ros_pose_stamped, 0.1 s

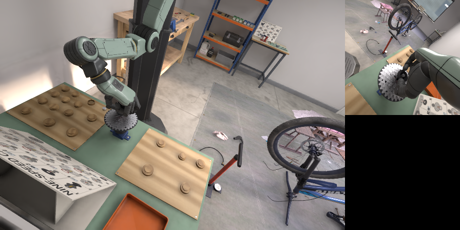R 440 -312 147, 0 0 -100, 51 86 0, 18, tips 23 30 129, 23 81 131, 8 52 85, -13 48 76. Base. Camera 900 -448 637, -55 48 -68, 43 87 26
pose: {position: {x: 0.4399, y: -0.3119, z: 0.1474}, orientation: {x: 0.266, y: 0.964, z: 0.002, w: 0.000}}
gripper: {position: 0.0182}
thumb: {thumb_x: 0.0227, thumb_y: 0.0295, thumb_z: 0.1288}
index: {index_x: 0.0231, index_y: 0.0814, index_z: 0.1305}
middle: {middle_x: 0.0082, middle_y: 0.0523, middle_z: 0.0851}
ring: {ring_x: -0.0134, ring_y: 0.0482, ring_z: 0.0756}
base: {forward: 0.0000, left: 0.0000, turn_left: 0.000}

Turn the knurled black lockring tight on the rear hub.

pose: {position: {x: 0.4400, y: -0.3121, z: 0.1468}, orientation: {x: 0.298, y: 0.955, z: -0.002, w: 0.001}}
gripper: {position: 0.0031}
thumb: {thumb_x: 0.0227, thumb_y: 0.0350, thumb_z: 0.1268}
index: {index_x: 0.0240, index_y: 0.0754, index_z: 0.1288}
middle: {middle_x: 0.0082, middle_y: 0.0522, middle_z: 0.0810}
ring: {ring_x: -0.0134, ring_y: 0.0482, ring_z: 0.0733}
base: {forward: 0.0001, left: 0.0001, turn_left: 0.000}
